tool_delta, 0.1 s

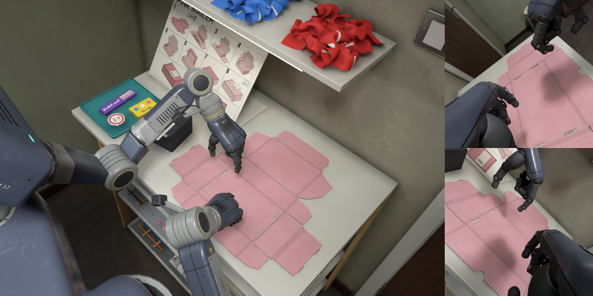R 28 845 486, 7 99 10, 54 -12 83, 29, tips 16 16 107, 16 78 108, 6 43 74, -10 40 66, -22 39 60. L 43 831 669, 0 100 0, -76 0 65, 49, tips 15 -3 124, 16 -91 125, 6 -44 74, -10 -40 66, -21 -39 59. Base. Camera 925, 3 76 65, 100 -4 0

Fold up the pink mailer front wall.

R500498519500500500499t500500500i500500500m500500500r500500500l500500501 L500500519t500500500i500500500m500500500r500499500l501501500 B500500500
